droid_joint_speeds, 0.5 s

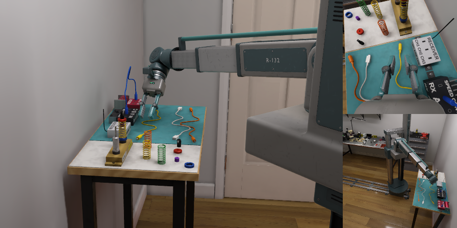R joints 1 81 174 126 36 -107 57, 711 119 70, -40 57 -72, 82 57 0, 24. Torso joints 707. Base. Camera -562 971 550, 76 -57 -30, -60 -80 1

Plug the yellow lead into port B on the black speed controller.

[-0.03, -0.04, -0.007, -0.007, 0.03, 0.06, 0.01, 0.75, 0.000, 0.000, 0.000, 0.000]
